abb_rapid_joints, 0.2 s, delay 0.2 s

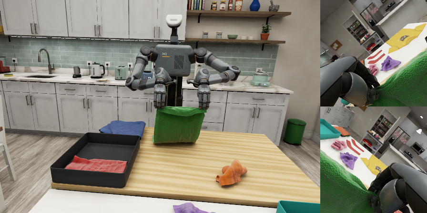R joints 33 21 -43 99 -1 -75 55, 642 -42 1068, 23 0 -97, 97 1 23, 3, tips 17 41 121, 25 61 124, 6 61 124, -13 57 121. L joints 38 59 -54 112 16 -61 71, 642 184 1079, 26 2 -97, -97 -1 -26, 1, tips 16 -41 122, 24 -58 125, 6 -59 126, -13 -50 121. Torso joints 800. Base. Camera 1736 33 1388, -96 -7 -28, -8 100 3
T_ROB_R: MoveAbsJ [33.4,21.4,-42.9,99.1,-0.9,-75.3,54.5], vmax, fine, tool0;
T_ROB_R: g_MoveTo 3.0;
T_ROB_R: Set_thumb [16.5,41.4,120.8];
T_ROB_R: Set_index [24.8,61.1,124.1];
T_ROB_R: Set_middle [5.6,60.7,123.8];
T_ROB_R: Set_ring [-13.4,56.8,120.9];
T_ROB_L: MoveAbsJ [37.9,58.7,-53.7,111.6,15.7,-61.1,70.6], vmax, fine, tool0;
T_ROB_L: g_MoveTo 0.9;
T_ROB_L: Set_thumb [16.0,-40.9,122.3];
T_ROB_L: Set_index [24.4,-57.6,125.5];
T_ROB_L: Set_middle [5.6,-58.9,125.7];
T_ROB_L: Set_ring [-12.9,-50.5,121.3];
Set_torso [799.6];
Set_base [0.0,0.0,0.0];

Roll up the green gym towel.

T_ROB_R: MoveAbsJ [38.9,20.2,-40.8,97.5,-0.8,-76.4,53.1], vmax, fine, tool0;
T_ROB_R: g_MoveTo 0.0;
T_ROB_R: Set_thumb [18.9,50.9,117.1];
T_ROB_R: Set_index [23.8,51.9,120.9];
T_ROB_R: Set_middle [5.6,56.8,122.2];
T_ROB_R: Set_ring [-13.6,57.5,120.9];
T_ROB_L: MoveAbsJ [41.9,59.0,-50.6,110.0,18.3,-60.8,67.9], vmax, fine, tool0;
T_ROB_L: g_MoveTo 0.0;
T_ROB_L: Set_thumb [21.4,-69.6,107.8];
T_ROB_L: Set_index [22.4,-36.1,115.8];
T_ROB_L: Set_middle [5.6,-46.3,119.8];
T_ROB_L: Set_ring [-13.0,-50.5,120.7];
